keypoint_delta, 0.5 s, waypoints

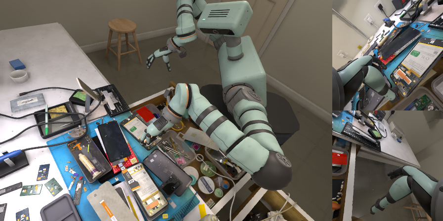R 38 508 721, 5 100 0, -99 5 11, 81, tips 13 -10 103, 18 89 104, 3 90 105. L 29 544 347, -2 100 1, 77 0 64, 37, tips 13 -5 98, 13 -72 97, 5 -36 62. Camera 1342, 10 74 67, 99 -14 0

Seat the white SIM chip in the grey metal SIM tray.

R500500500500500500500500500 L505504465473500483516500520t501480493i502517495m501500500
